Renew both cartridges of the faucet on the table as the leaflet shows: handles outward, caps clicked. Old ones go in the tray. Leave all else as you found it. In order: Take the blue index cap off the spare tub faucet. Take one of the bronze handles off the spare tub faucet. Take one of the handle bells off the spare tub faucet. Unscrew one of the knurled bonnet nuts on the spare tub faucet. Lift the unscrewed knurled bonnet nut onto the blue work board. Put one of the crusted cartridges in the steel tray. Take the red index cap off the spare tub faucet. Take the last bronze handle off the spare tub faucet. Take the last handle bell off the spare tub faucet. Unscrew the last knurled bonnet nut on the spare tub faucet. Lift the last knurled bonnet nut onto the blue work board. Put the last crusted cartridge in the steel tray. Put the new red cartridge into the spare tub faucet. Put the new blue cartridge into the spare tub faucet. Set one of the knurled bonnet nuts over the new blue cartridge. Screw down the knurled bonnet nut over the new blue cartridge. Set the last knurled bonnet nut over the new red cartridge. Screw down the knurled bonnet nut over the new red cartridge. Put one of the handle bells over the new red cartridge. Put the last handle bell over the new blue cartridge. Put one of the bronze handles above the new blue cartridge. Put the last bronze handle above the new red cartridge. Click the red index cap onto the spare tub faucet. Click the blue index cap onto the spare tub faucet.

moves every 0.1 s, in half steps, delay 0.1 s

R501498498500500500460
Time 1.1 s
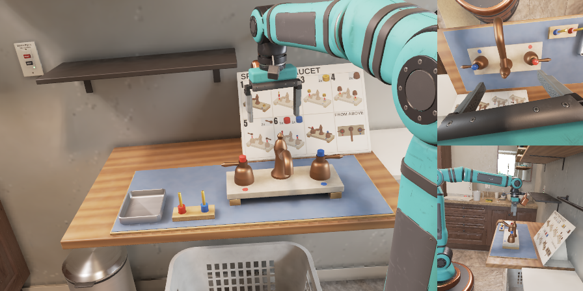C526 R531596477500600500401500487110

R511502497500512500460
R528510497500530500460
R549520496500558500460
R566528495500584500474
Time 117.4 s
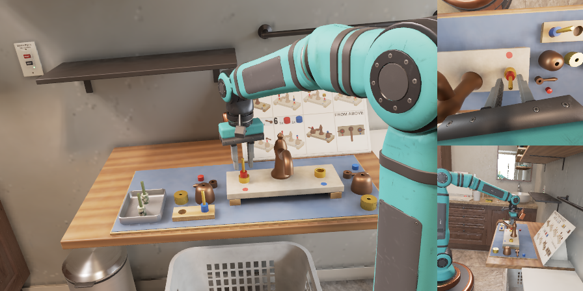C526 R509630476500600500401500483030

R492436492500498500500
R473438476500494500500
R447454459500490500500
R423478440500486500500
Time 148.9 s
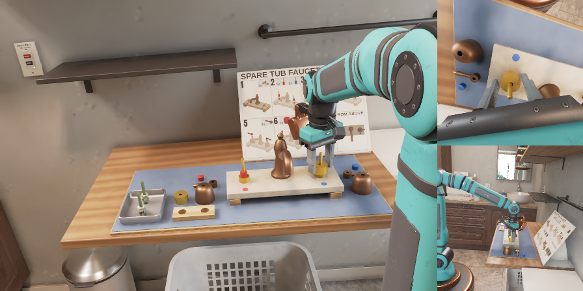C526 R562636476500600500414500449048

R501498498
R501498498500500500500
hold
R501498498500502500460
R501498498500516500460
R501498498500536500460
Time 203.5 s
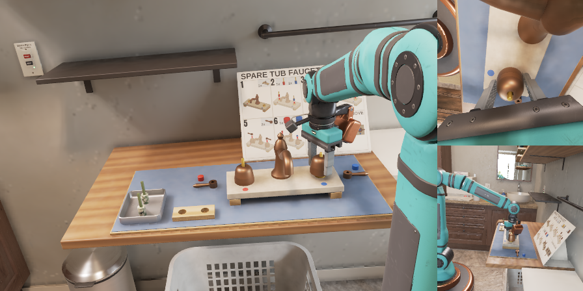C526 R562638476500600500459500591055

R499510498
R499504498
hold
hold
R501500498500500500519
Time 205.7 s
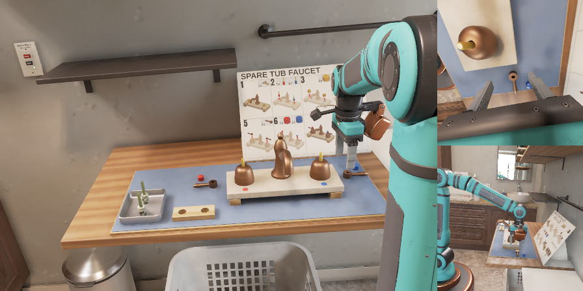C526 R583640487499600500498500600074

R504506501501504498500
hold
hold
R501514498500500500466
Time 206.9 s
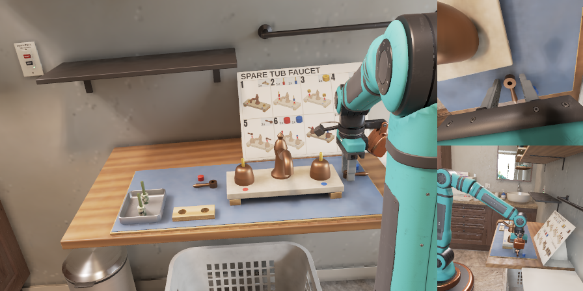C526 R585650487500600499501501600040

hold
hold
hold
R498494499
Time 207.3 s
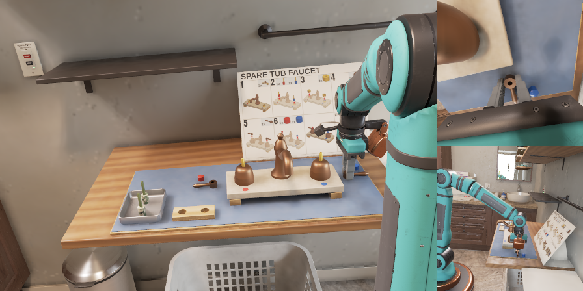C526 R585650487500600500501500600023

R498478499
R495454497
R484422490
R467398483
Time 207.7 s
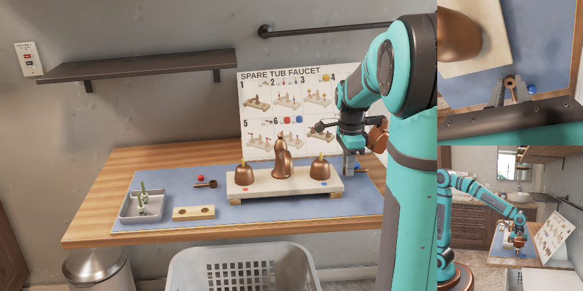C526 R584644487500600500501500600023

R447388473
R431392465
R418406459
R414424456
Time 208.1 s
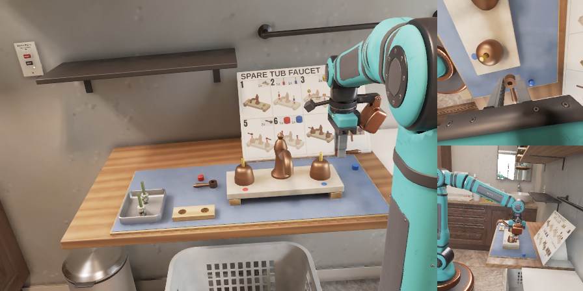C526 R573626481500600500501500600023

R427454464
R446480471
R469496483
hold
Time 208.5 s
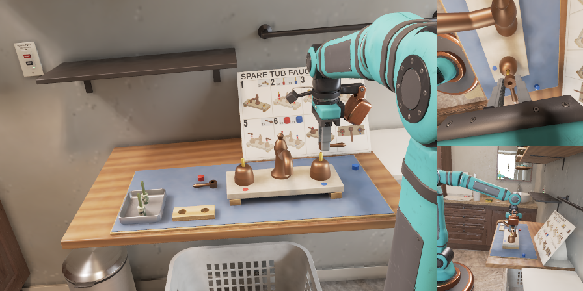C526 R563620476500600500501500600023

R497498497
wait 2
R501502498
R501506498
R501510498
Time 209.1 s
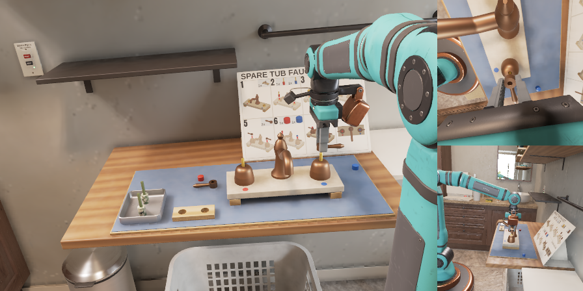C526 R562621476500600500501500600023

R498510499
R499510498
R499510498
R501506498
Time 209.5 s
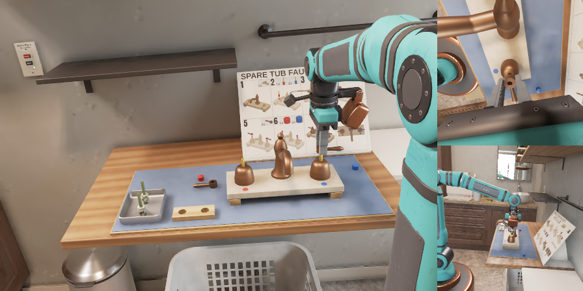C526 R562623476500600500501500600023

hold
hold
hold
R501512498
R499524498
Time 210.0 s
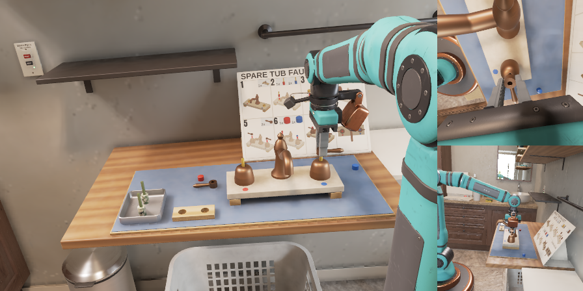C526 R562624476500600500501500600023

R499528498
R499520498
R501510498
hold
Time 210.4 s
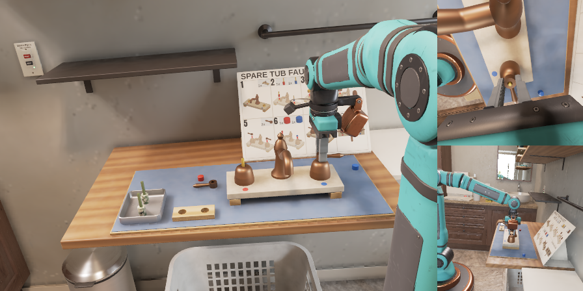C526 R562628476500600500501500600023

hold
R501500498501500498517
hold
hold
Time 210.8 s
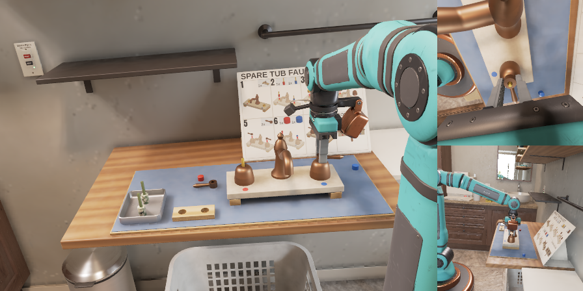C526 R562629476500600500501500600040

hold
R498494499
R498474499500498500500
R496448499500490500500
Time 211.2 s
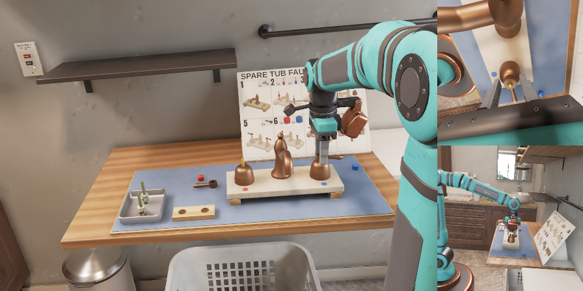C526 R562628476501600500501500600040

R484412500500462500500
R464388503500432500500
R431386511500404500500
R401400515500388500500
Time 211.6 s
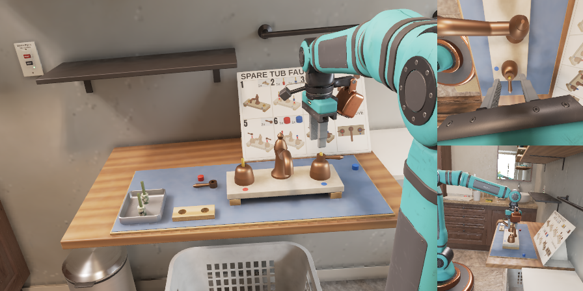C526 R557611477501600501467500595040

R374430520500376500500
R360456520498370501500
R356482521498368501500
R357502522499366502500
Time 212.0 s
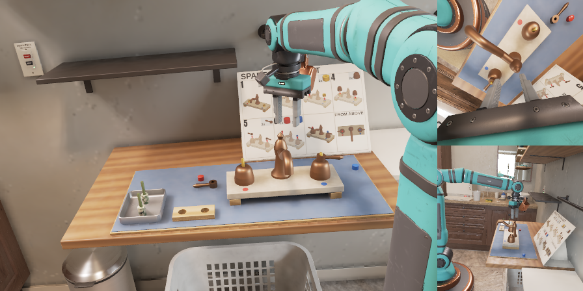C526 R534601481501600500411501545040

R360522520499366502500
R364538520499366502500
R368556521499368502500
R377572519499368502500
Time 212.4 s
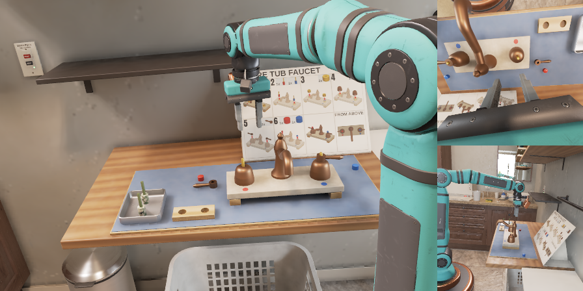C526 R510607485501600500406501466040

R388592518499368502500
R399608514499372502500
R420624512499380502500
R442626507499394502500
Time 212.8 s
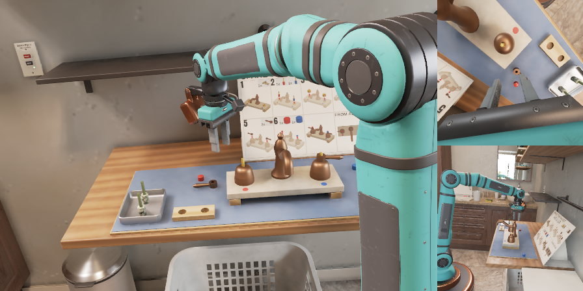C526 R491625488501600500457501410040

R468610504499416502500
R485584502499442502500
R496548499499468502500
hold
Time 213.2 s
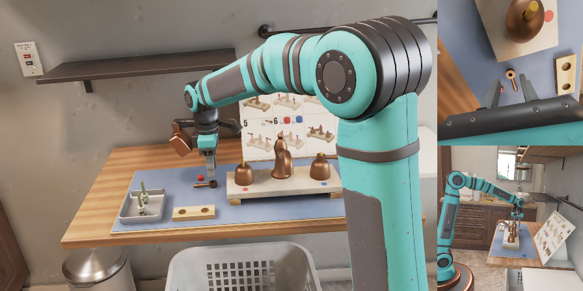C526 R487641488501600500498500400040

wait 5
R502498499
hold
hold
R501514498
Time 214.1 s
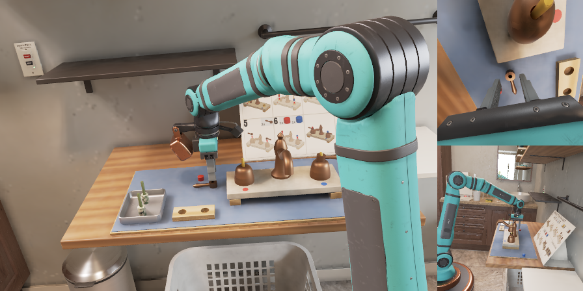C526 R487642488500600500499500400040

R501532498
R500544500
R500542500502500501500
R501528498
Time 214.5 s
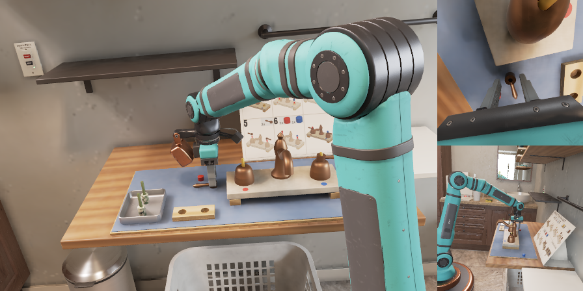C526 R487648488500600500499500400040

hold
hold
hold
R502498499500500500460
hold
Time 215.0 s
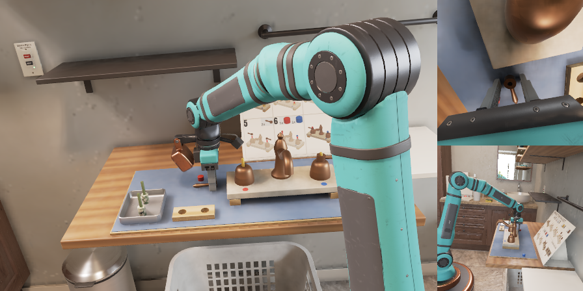C526 R486650488500600500499500400039

hold
hold
R502494499
R502478499
R505454497
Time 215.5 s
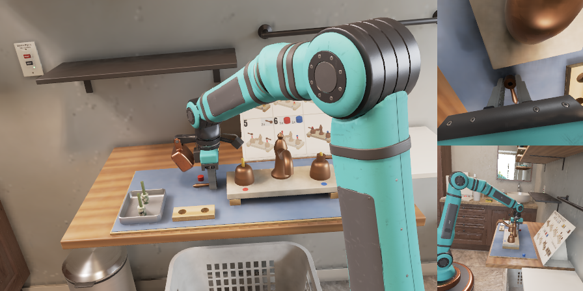C526 R487650488500600500499500400023

R517422490
R534398482
R555386471
R570390463
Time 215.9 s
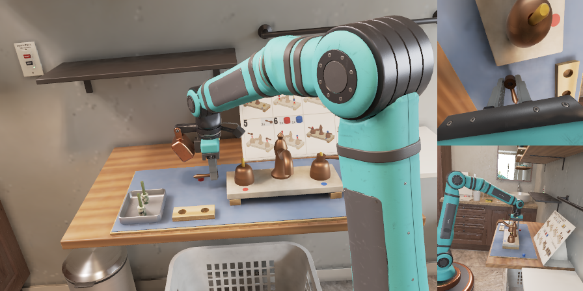C526 R490637486500600500499500400023

R582406458
R585424454
R574454462
R556480469
